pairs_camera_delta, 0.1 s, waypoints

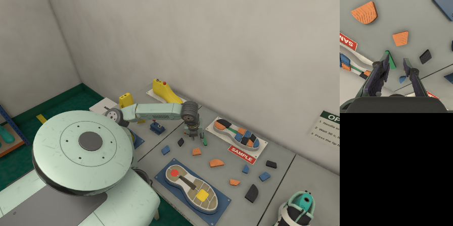R 142 127 1061, 24 54 81, -97 8 23, 35. Base. Camera 916, -3 -73 -69

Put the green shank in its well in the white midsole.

position x=+25 y=-19 z=+29 rotation rx=-1.1 ry=-4.9 rz=-8.3 | base forward=+0 left=+0 turn_left=+0.0
